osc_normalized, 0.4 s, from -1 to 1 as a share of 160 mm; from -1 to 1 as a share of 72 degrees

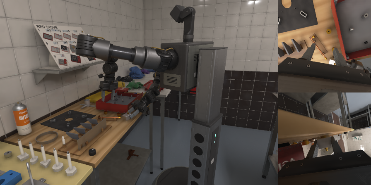R 283 308 23, 12 91 -40, -99 13 0, 39. L 404 381 134, 16 6 -99, -14 -99 -8, 59. Camera -502 1033 513, 66 -69 -30, -73 -68 -2

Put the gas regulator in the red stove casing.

[-0.008, -0.038, 0.115, -0.019, -0.025, 0.007, 0.46, 0.000, 0.000, 0.000, 0.000, 0.000, 0.000, -0.08]
